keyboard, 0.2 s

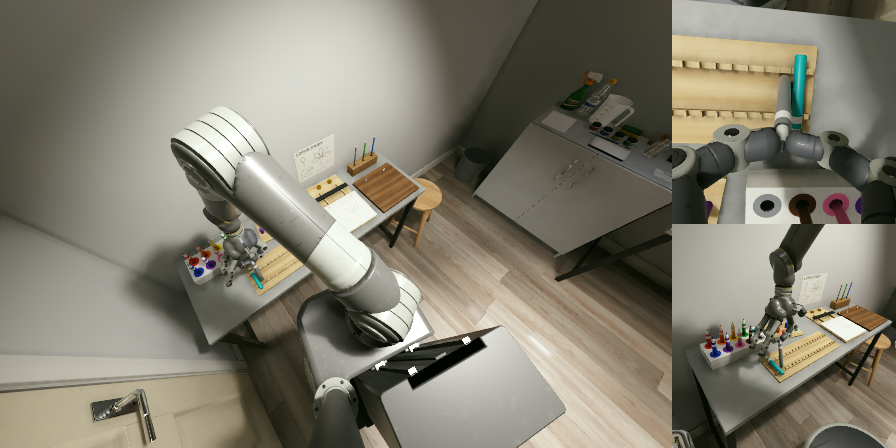R -329 825 338, 4 98 -19, -77 -9 -63, 3, tips 0 -15 159, 30 106 171, 0 11 161, -30 104 171. Base. Camera 1703, 0 85 53, 100 0 0

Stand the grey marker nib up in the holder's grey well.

> a4 r18 w5 i1 q2 x3 thumb 0 1 -1 index 0 -6 3 middle 0 -2 -1 ring 0 -5 3
